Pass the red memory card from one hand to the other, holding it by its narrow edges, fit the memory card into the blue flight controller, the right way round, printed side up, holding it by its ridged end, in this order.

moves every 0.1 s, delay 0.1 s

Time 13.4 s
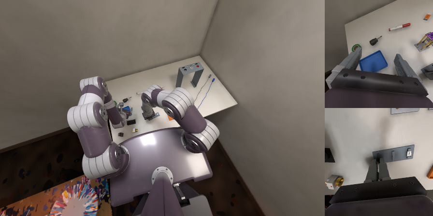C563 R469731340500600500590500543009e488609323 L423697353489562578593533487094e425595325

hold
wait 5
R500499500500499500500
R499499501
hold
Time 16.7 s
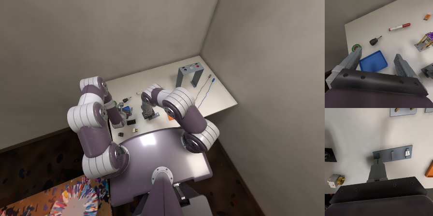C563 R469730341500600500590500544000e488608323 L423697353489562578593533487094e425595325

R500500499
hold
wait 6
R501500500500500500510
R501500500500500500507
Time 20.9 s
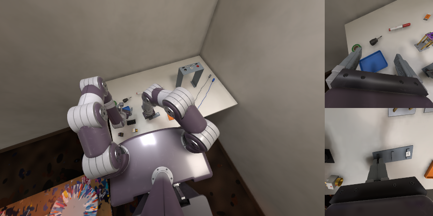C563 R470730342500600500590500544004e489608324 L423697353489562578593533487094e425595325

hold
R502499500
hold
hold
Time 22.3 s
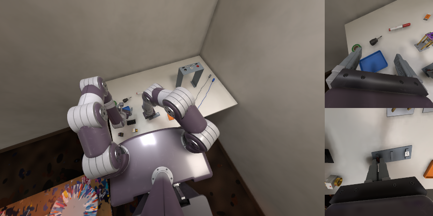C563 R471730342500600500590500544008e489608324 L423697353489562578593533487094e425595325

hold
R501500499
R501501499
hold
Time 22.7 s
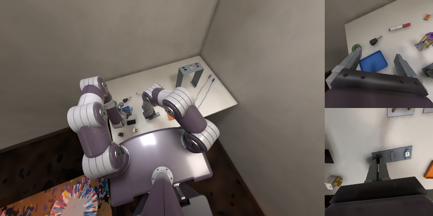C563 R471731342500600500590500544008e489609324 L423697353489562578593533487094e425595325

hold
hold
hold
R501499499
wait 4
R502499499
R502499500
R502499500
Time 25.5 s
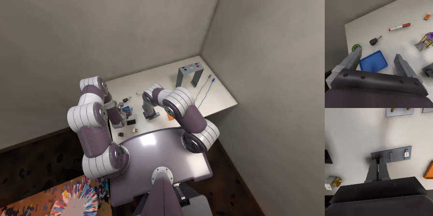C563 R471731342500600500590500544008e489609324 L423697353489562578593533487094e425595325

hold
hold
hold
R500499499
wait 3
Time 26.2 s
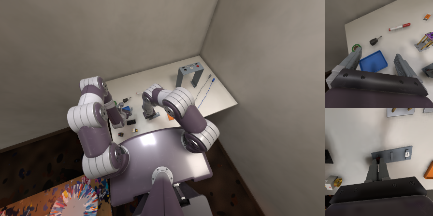C563 R471731342500600500590500544008e489609324 L423697353489562578593533487094e425595325

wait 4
R501499499500500500512
R501498499
R499498501
R498499504
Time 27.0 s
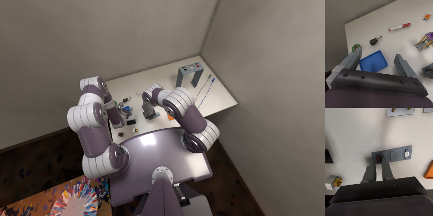C563 R470730342500600500590500544020e489609324 L423697353489562578593533487094e425595325

R497499506499500500500
R497499507
R496499508499500500500
R497500506499500499500
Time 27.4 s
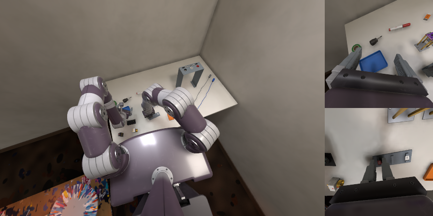C563 R469730345500600498590500544020e489610326 L423697353489562578593533487094e425595325

R499501503
R499502502
R501504500
R501503499
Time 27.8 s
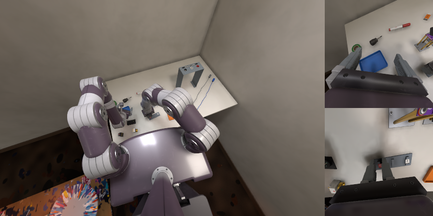C563 R469732346501600497590500544020e489612326 L423697353489562578593533487094e425595325

hold
R500500499
hold
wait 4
R501499499500500500496
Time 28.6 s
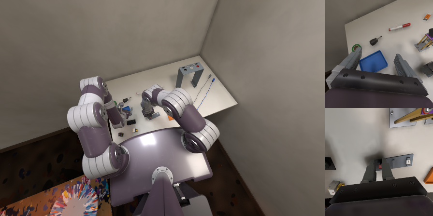C563 R468732346501600498590500544020e489612326 L423697353489562578593533487094e425595325

hold
R501499500500500500496
hold
hold
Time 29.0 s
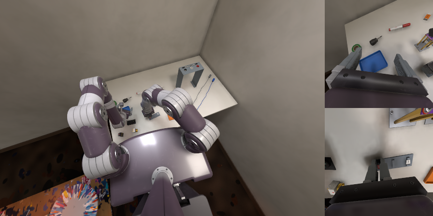C563 R468732346501600497590500544012e489612326 L423697353489562578593533487094e425595325

hold
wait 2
R501499499500500501497
hold
R501499499500500500500
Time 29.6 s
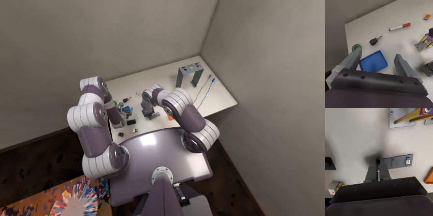C563 R468732346501600497590500544010e489612326 L423697353489562578593533487094e425595325

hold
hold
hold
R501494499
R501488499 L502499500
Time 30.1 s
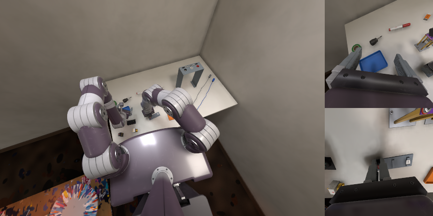C563 R469732346501600497590500544010e489612326 L423697353489562578593533487094e425595325

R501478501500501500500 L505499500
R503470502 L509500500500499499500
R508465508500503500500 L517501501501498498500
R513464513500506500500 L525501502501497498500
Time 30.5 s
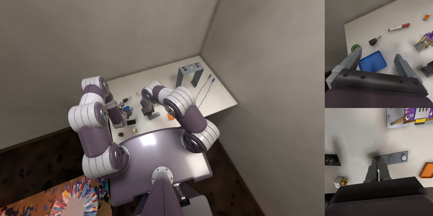C563 R469722347501600498590500543011e491601326 L425697354489562578594532488094e430595326

R519464520499509500500 L534502503501496497500
R523464526499511499500 L540503505501496496500
R528471532499513499500 L543504505501496496500
R531479535500514499500 L544504504500496496500
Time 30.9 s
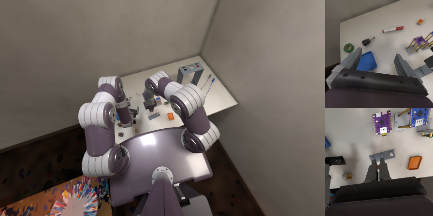C563 R477708356500600497595500530010e499590331 L439699356488561578596528493094e450597328

R529490533500513499500 L543503503500496495500
R525497530500511499500 L542503503501496495500
R519501521500508499500 L542503503501496494500
R513500514501505500500 L544504501501496494500
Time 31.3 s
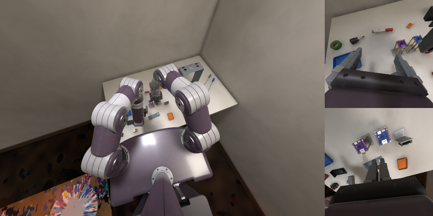C563 R488704369500600496599500513010e506590337 L456701357487561578598521499094e470597319

R507499506501503500500 L544503499501497493500
L544503498500498493500
L543503500500498493500
L541504500500498493500
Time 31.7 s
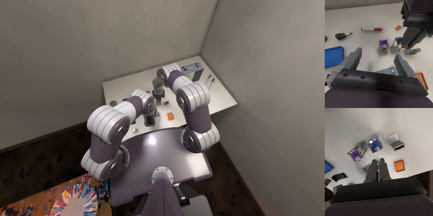C563 R490704372500600497600500510010e507591338 L475702357489561578599512504094e479599306

L535504500500498494500
L529503501500498495500
L521502506501498496500
L513503509501498496500
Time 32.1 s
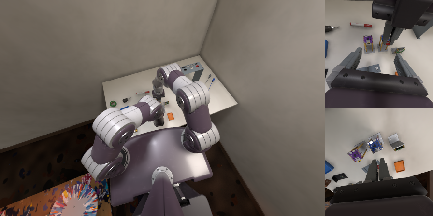C563 R490705372500600497600500510010e507591338 L489704358491561578600504509094e485601302

Re500501501 L506503511500499496500e495507500
L501502509500499497500
L499500505
hold
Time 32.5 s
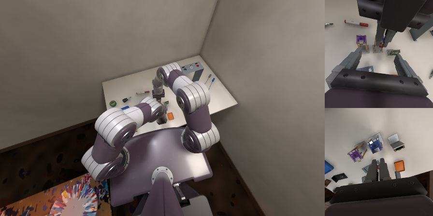C563 R490703372500600497600500510010e507589338 L491704362492562578599500511094e484602302

hold
hold
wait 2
R499499499 L499500498
R498499499 L498500498
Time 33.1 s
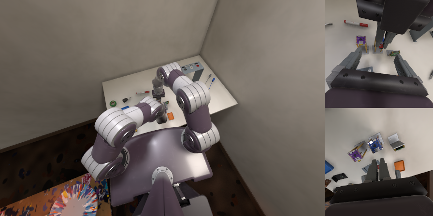C563 R490704372500600497600500510010e507590338 L491705362492562578599500510094e484603302

hold
hold
hold
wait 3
L500500500500500500475
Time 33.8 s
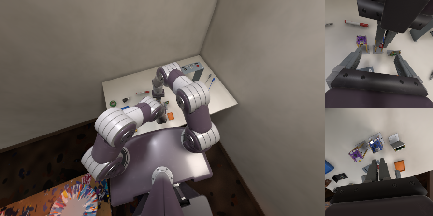C563 R490704372500600497600500510010e507590338 L491705362492562578599500510094e484603302

L501500502500500500460
L501500503500500501460
L501500503501501501473
L500500503
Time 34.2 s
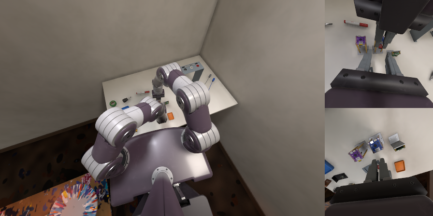C563 R490704372500600497600500510010e507590338 L491705363491562578599501510026e484603303

L499500503500500500496
L499500502
L499499502500500499497
L499499502
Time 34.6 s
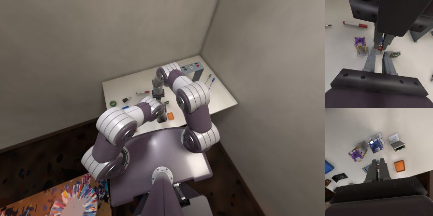C563 R490704372500600497600500510010e507590338 L491706365492561578600501510019e483604303

L500499502
hold
hold
hold
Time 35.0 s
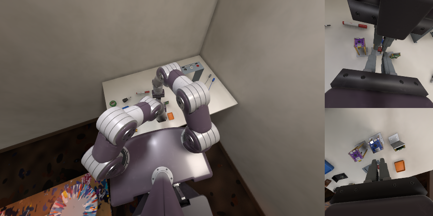C563 R490704372500600497600500510010e507590338 L491706366492561579600500510020e483604304

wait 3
L499498499
L499498500
hold
hold
L500499499500500500493
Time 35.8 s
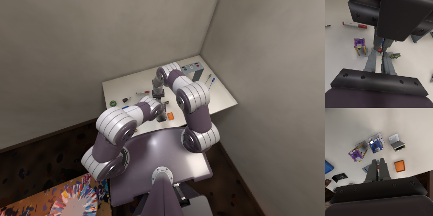C563 R490704372500600497600500510010e507590338 L491705366492561579600500510020e483604304

hold
L500499498500500500495
hold
R499499499 L499499499500500500496
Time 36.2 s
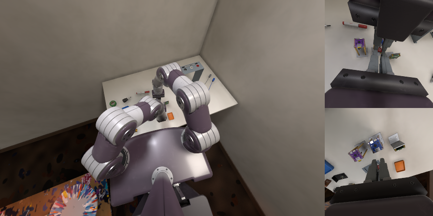C563 R490704372500600497600500510010e507590338 L491705366492561578600500510010e483604304

hold
hold
L500499499500500500504
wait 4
R500499499500500500516
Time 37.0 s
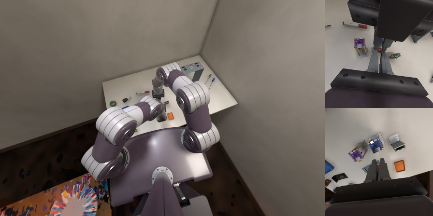C563 R490704372500600497600500510010e507590338 L491705366492562578600500510010e483604304

hold
hold
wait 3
R499499501500500500522
R498498506
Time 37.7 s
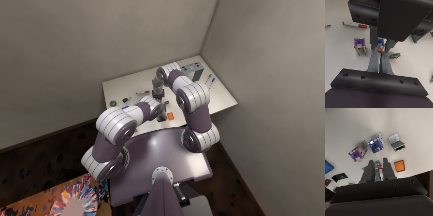C563 R490704372500600497599500510026e507590338 L491705366492562578600500510010e483604304

R498499513500499500540 L500501500501498500500
R497500519500499500530 L501505502501495500500
R497502520500499500526 L503509504500491500500
R497502517 L504514505500487500500
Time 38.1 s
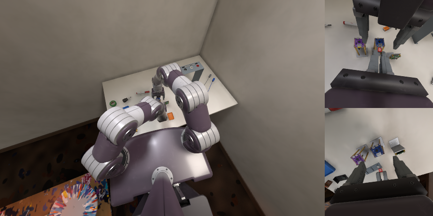C563 R489704379500600496599500511094e507594341 L492708367487561578599500517010e485607304

R498501511501499500500 L504515505500486500500
R499499504501499500500 L504514504500487500500
L503510504500490500500
L501506504500494500500
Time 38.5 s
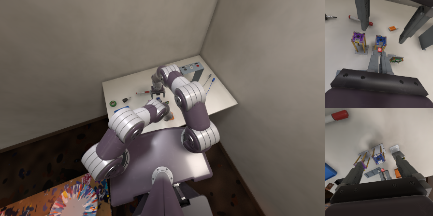C563 R488704382500600497599500512094e507596342 L493714369472561574594501535010e490615305

R499499499 L499502504
hold
hold
hold
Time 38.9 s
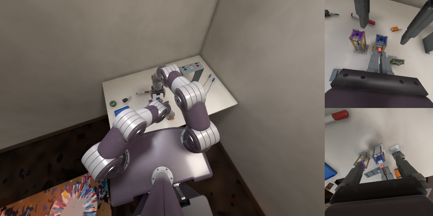C563 R488704382500600497599500512094e507596342 L493714371471561574593501536010e490617306

hold
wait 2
L499499500499500501500
L498498502499500503500
L498498503499500504500
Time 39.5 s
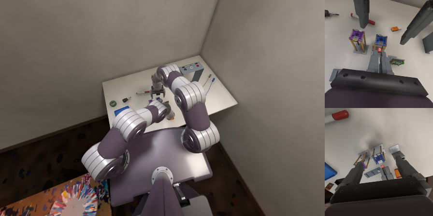C563 R488704383500600497599500512094e507596342 L493714371470561573593502536010e490617306

L498498503498500504500
hold
hold
hold
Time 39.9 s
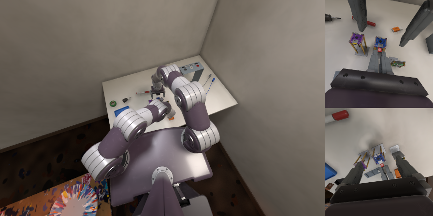C563 R488704382500600497599500512094e507596342 L493714372467561572593507536010e491617307

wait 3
L499499500500500501500
L498499501
L498499502500500502500
hold
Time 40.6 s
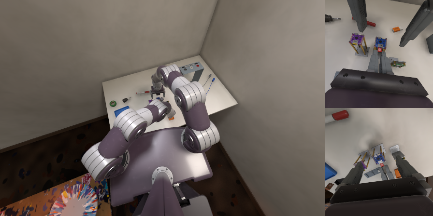C563 R488704382500600497599500512094e507596342 L492714373467561572593508536010e491617307

L499499500500500501500
hold
hold
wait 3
L499499501
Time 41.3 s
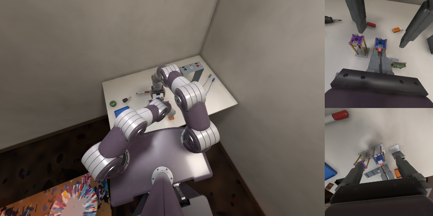C563 R488704382500600497599500512094e507596342 L492714373466561572593509536010e491618307

L498499502
L498499502
L498499503
L498499503
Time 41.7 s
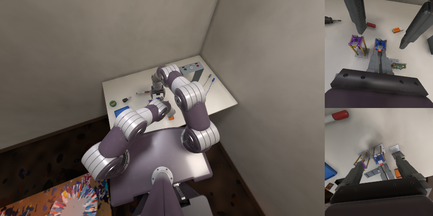C563 R488704383500600497599500512094e507596342 L492714375466561572593510536010e490618308

L498499503
L498499502
L498499501
hold
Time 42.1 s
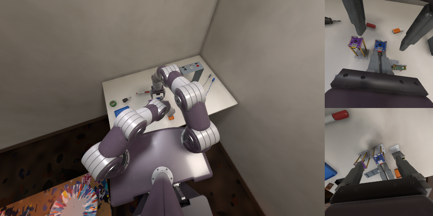C563 R488704383500600497599500512094e507596342 L491714376466561572593509536010e490618309

hold
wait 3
R500498499 L499499501500500500516
R500497499 L499499500500500500518
R501494500501500500500
